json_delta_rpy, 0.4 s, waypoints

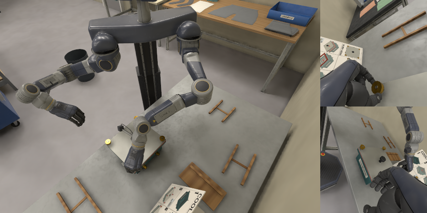R 267 -431 244, 0 -1 -100, 26 97 -1, 40, tips 15 19 124, 21 74 126, 4 74 125, -13 75 122, -28 76 109. L 534 -183 124, 2 1 -100, -81 59 -1, 9, tips 16 -31 124, 15 -66 125, 7 -45 63, -10 -43 56, -22 -41 51. Base. Camera 857 -86 916, -64 10 -76, 22 97 -5

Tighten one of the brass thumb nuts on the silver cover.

{"right": {"position": {"x": -0.9, "y": -3.9, "z": -2.0}, "rotation": {"roll": 0.2, "pitch": 0.0, "yaw": 0.5}, "thumb": {"thumb_x": 0.1, "thumb_y": -0.2, "thumb_z": 0.0}, "index": {"index_x": 0.0, "index_y": -0.5, "index_z": 0.0}, "middle": {"middle_x": 0.0, "middle_y": -0.1, "middle_z": -0.1}, "ring": {"ring_x": 0.0, "ring_y": 0.1, "ring_z": 0.0}, "little": {"little_x": -0.4, "little_y": 0.4, "little_z": -0.1}}, "left": {"position": {"x": -6.1, "y": -8.9, "z": 0.0}, "rotation": {"roll": -1.0, "pitch": 1.0, "yaw": -1.4}, "grip": 0.00, "thumb": {"thumb_x": 1.1, "thumb_y": -18.1, "thumb_z": -5.7}, "index": {"index_x": 3.5, "index_y": 22.3, "index_z": -7.6}, "middle": {"middle_x": 0.0, "middle_y": -0.1, "middle_z": 0.0}, "ring": {"ring_x": -0.2, "ring_y": -0.3, "ring_z": -0.4}, "little": {"little_x": 0.8, "little_y": 0.9, "little_z": 0.8}}, "base": {"forward": -0.1, "left": -0.4, "turn_left": -0.1}}
